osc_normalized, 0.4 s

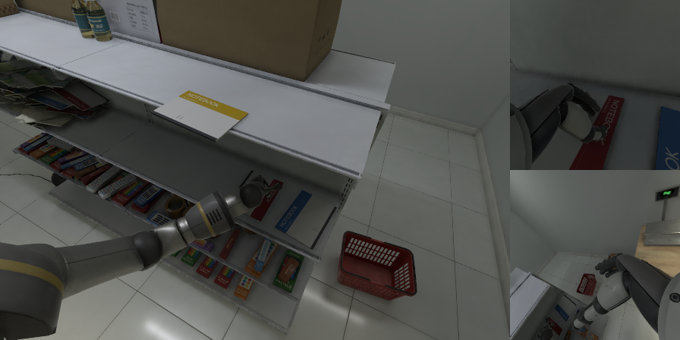R 388 -62 1536, 34 80 -49, 81 -51 -28, 81, tips 13 -10 103, 18 89 104, 3 90 105, -11 90 102, -24 88 86. L 602 531 987, 54 7 -84, 2 -100 -7, 26, tips 12 -20 104, 18 -58 105, 3 -59 105, -11 -59 102, -23 -61 92. Camera 340 -22 1691, 25 67 -70, 95 -30 5

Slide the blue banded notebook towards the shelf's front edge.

[0.000, 0.000, 0.000, 0.000, 0.000, 0.000, -1.00, 0.000, 0.000, 0.000, 0.000, 0.000, 0.000, 0.000, 0.000, 0.000, 0.000, 0.000, 0.000, 0.000, 0.000, 0.000, 0.065, -0.083, 0.040, 0.012, -0.063, 0.007, 0.35, 0.000, 0.000, 0.000, 0.000, 0.000, 0.000, 0.000, 0.000, 0.000, 0.000, 0.000, 0.000, 0.000, 0.000, 0.000]
